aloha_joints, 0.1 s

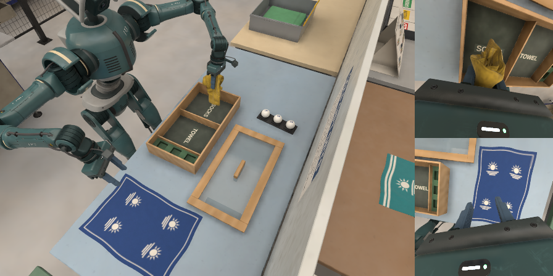R joints 101 90 -92 110 93 -75 0, 436 -422 250, 39 15 -91, 35 -94 0, 50. L joints 95 57 -103 105 98 -73 46, 451 235 145, 0 -18 -98, 0 -98 18, 29. Torso joints 411. Base. Camera 911 -645 1009, -30 52 -80, 87 48 -2
[1.654, 0.993, -1.794, 1.829, 1.704, -1.276, 0.803, 0.26, 1.769, 1.568, -1.597, 1.927, 1.630, -1.300, 0.005, 0.45, 0.411, 0.000, 0.000, 0.000]

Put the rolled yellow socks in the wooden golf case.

[1.654, 0.992, -1.793, 1.828, 1.705, -1.276, 0.802, 0.25, 1.769, 1.567, -1.598, 1.926, 1.630, -1.300, 0.005, 0.45, 0.411, 0.000, -0.008, -0.001]
